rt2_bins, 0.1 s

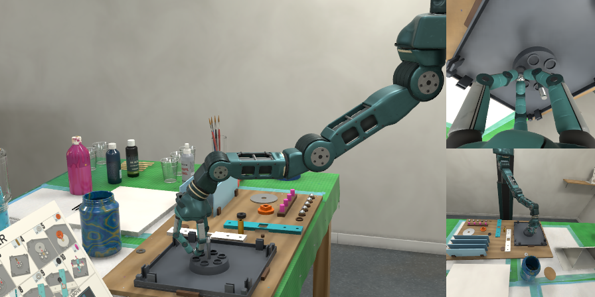R 617 316 80, -1 0 -100, -96 -29 1, 13, tips 0 -15 152, 13 8 152, -13 7 152. Base. Camera 5 1700 753, 34 -90 -25, -94 -35 -3

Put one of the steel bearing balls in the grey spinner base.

0 128 128 125 128 127 129 255 128 128 128 128 128 128 128 128 128 128 128 128
